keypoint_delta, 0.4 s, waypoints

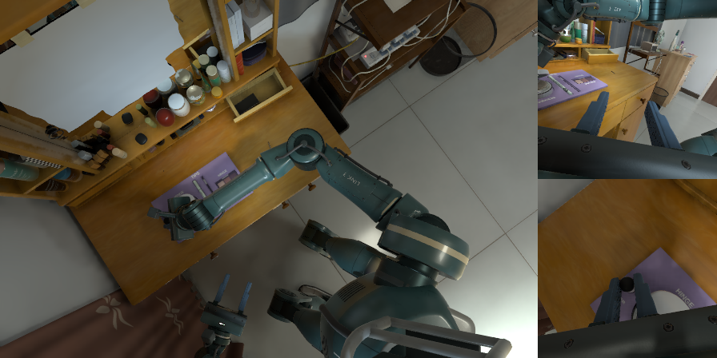R -283 1048 -11, -57 82 -7, -12 0 99, 19. L -77 986 -172, 35 10 93, 94 0 -35, 50. Base. Camera 1097, 1 99 10, 100 -1 0

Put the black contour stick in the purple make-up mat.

R499500500503500490501500510 L500500500
